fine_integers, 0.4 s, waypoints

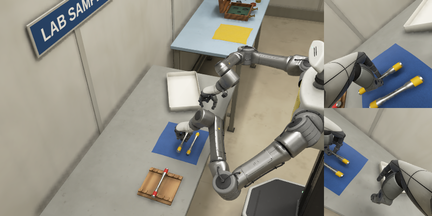R 570 -20 113, 0 0 -100, 100 0 0, 27, tips 14 21 134, 16 81 135, 7 47 80, -11 43 71. L 630 200 44, 0 0 -100, -100 0 0, 0, tips 17 -39 134, 17 -63 135, 7 -48 68, -11 -47 60. Base. Camera 211 1315 1305, 33 -68 -66, -92 -39 -5
57031,-2026,11325,-22203,-22214,39,2697,1365,2075,13428,1627,8074,13527,657,4710,8015,-1068,4340,7136,62966,19973,4414,-22227,22159,-25,21,1665,-3906,13417,1713,-6281,13483,742,-4814,6799,-1074,-4685,6039,0,0,0

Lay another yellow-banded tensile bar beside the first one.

57024,-2042,11329,-22195,-22210,23,2746,1327,2095,13425,1658,8060,13546,655,4714,8059,-1069,4318,7195,62600,18292,3526,-22228,22183,-33,0,1664,-5307,12926,1912,-5104,13103,736,-4761,6831,-1073,-4693,6041,4,-16,0
